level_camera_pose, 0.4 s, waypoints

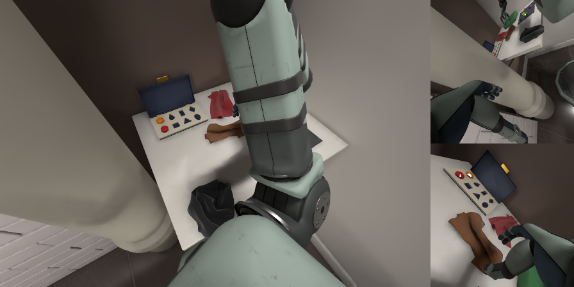R 96 449 431, -1 100 0, -45 0 89, 52, tips 13 7 104, 20 72 106, 6 72 106, -9 34 55. L -385 386 -156, 0 100 1, -16 1 -99, 81, tips 13 10 103, 18 -89 104, 3 -90 105, -11 -90 102. Base. Head -46 54. Camera 551, 0 81 58, 100 0 0
R524612358499600500455500589052t500500500i500500500m500500500r500500500 L404597211500600501484501401081t500500500i500500500m500500500r500500500 B500500500 E500500

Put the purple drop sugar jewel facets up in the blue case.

R562615349499600500480500598053
